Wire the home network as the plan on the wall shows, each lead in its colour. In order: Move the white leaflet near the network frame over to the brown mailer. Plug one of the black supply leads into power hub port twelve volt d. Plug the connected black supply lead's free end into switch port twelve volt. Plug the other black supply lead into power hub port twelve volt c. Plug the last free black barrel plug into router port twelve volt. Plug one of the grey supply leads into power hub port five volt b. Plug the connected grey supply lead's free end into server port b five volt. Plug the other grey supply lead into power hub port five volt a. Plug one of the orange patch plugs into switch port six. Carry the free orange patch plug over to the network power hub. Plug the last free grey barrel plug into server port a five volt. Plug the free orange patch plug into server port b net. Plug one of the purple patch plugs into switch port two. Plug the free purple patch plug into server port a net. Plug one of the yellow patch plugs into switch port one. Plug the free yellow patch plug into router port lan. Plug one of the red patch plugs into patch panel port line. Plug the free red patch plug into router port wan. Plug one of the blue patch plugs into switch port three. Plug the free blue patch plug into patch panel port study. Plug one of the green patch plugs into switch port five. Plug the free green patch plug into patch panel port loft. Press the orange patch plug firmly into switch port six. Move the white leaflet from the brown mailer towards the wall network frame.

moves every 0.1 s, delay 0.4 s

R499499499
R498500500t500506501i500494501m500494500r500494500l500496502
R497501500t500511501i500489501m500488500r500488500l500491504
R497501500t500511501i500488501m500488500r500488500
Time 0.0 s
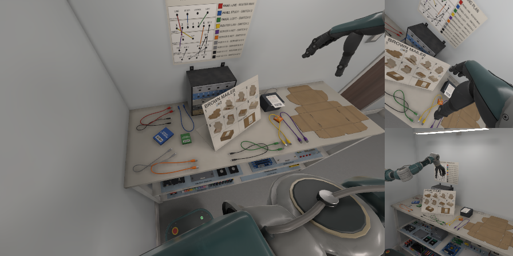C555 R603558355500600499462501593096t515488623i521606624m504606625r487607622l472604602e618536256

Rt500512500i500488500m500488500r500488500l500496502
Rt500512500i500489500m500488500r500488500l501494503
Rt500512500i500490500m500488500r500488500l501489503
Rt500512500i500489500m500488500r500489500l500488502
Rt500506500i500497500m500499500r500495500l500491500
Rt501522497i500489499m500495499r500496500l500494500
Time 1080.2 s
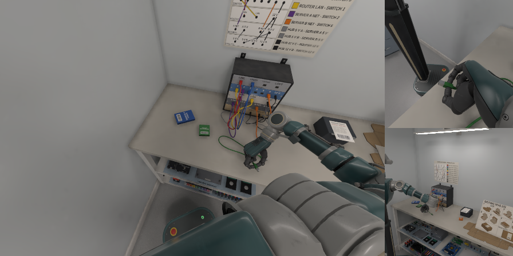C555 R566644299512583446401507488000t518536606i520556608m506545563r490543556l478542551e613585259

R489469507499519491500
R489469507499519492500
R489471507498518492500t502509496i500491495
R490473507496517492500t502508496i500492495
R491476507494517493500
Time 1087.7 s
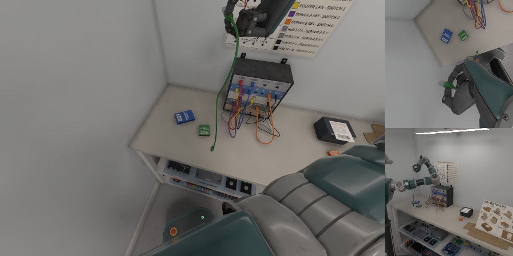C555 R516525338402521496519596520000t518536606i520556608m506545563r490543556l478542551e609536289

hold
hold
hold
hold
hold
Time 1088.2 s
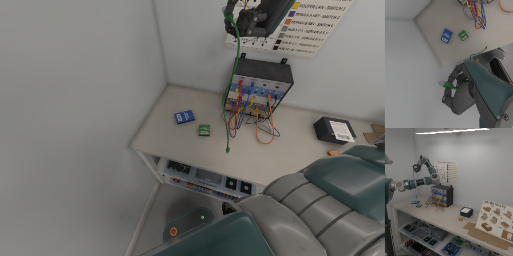C555 R516525338402521496519596520000t519536606i520556608m506545563r490543556l478542551e609536289

hold
hold
hold
hold
hold
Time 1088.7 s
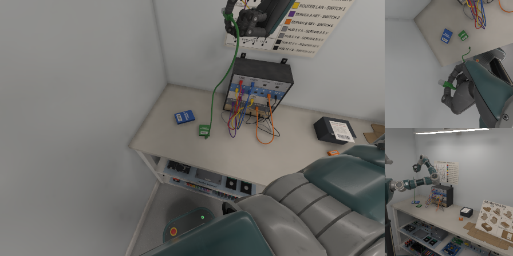C555 R516525338402521496519596520000t520536606i520556608m506545563r490543556l478542551e609536289

hold
hold
hold
hold
hold
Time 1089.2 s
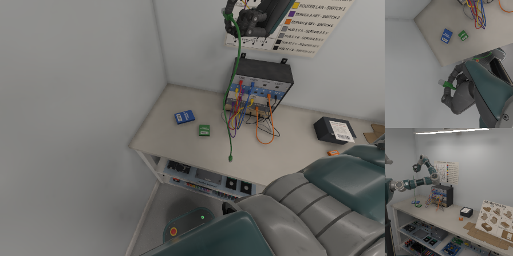C555 R516525338402521496519596520000t520536606i520556608m506545563r490543556l478542551e609536289

hold
hold
hold
hold
R498499499498502503500
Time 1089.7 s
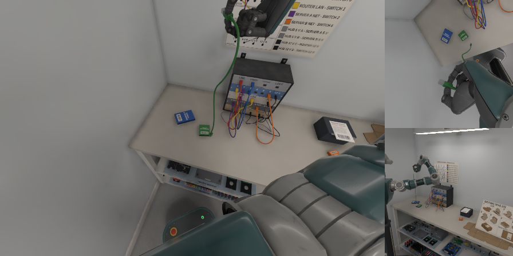C555 R516525338402521496519596520000t520536606i520556608m506545563r490543556l478542551e609536289

R497499500496503508500t501507497i500493496
R496500501494504513500t501506497
R496500502493505515500i500494496
R496500502492506516500t501505498i501495497
R495500501492506516500t500505498
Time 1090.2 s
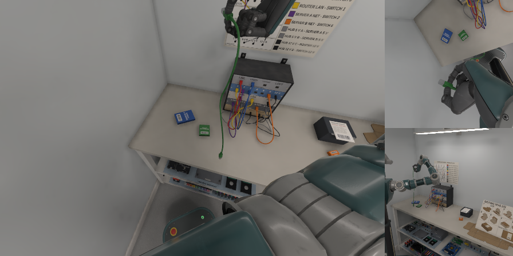C555 R515525338402519497518596519000t520536606i520556608m506545563r490543556l478542551e609536289

R495500501492506516500
R494500501493506516500t500504498
R494500502493505516500
R494500501492505516500
R495500501492505516500
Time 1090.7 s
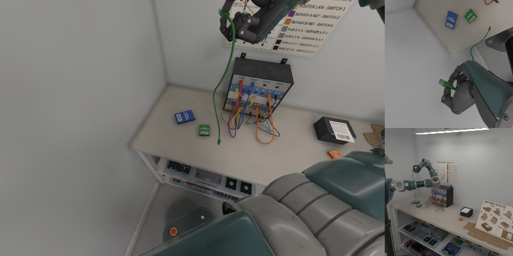C555 R513524340400494505494600506000t520536606i519556608m506545563r490543556l478542551e612544286

R494500501492505515500
R495499501494505513500
R495499500495504510500
Rt499505498
hold
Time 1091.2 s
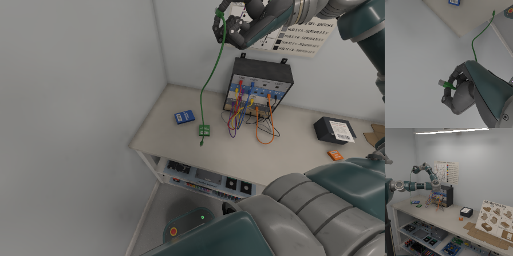C555 R511523342407468518466594494000t519536606i519556608m506545563r490543556l478542551e614552282

hold
hold
hold
hold
hold
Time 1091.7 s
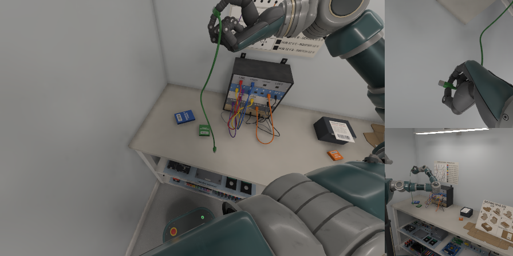C555 R510522343414456526453588490000t518536606i519556608m506545563r490543556l478542551e614555280

hold
hold
hold
hold
hold
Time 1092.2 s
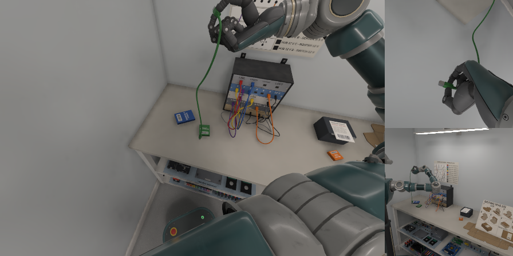C555 R510522343414457525453588490000t518536606i519556608m506545563r490543556l478542551e614555280

hold
hold
hold
R499500498500500501500
hold
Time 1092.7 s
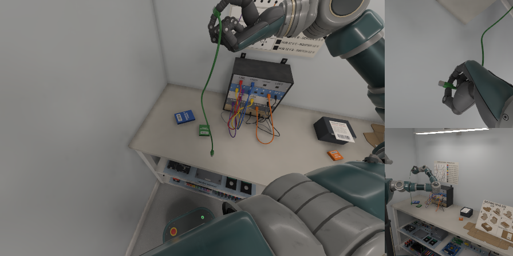C555 R510522343414457525453588490000t518536606i519556608m506545563r490543556l478542551e614555280

hold
hold
hold
hold
hold
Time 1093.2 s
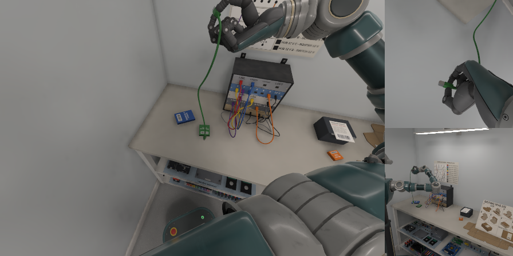C555 R510522343414456525452587490000t518536606i519556608m506545563r490543556l478542551e614556280

hold
hold
hold
hold
hold
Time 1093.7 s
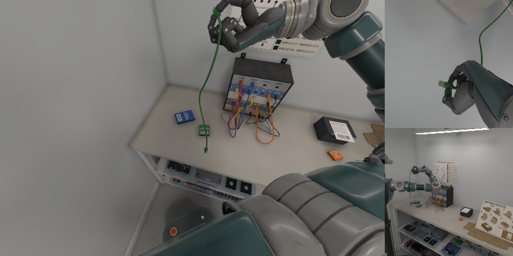C555 R510522343414456525452587490000t518536606i519556608m506545563r490543556l478542551e614556280

hold
hold
hold
hold
hold
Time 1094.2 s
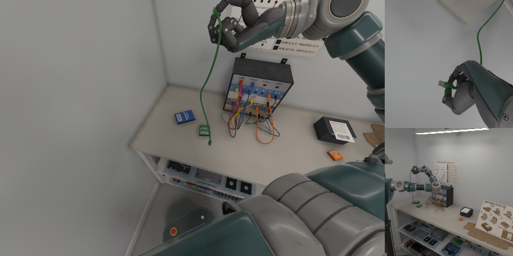C555 R510522343414456525452587490000t518536606i519556608m506545563r490543556l478542551e614556280

hold
hold
hold
hold
hold
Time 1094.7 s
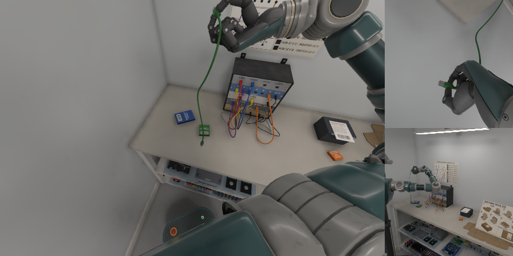C555 R510522343414456525452587490000t518536606i519556608m506545563r490543556l478542551e614556280

hold
hold
hold
hold
hold
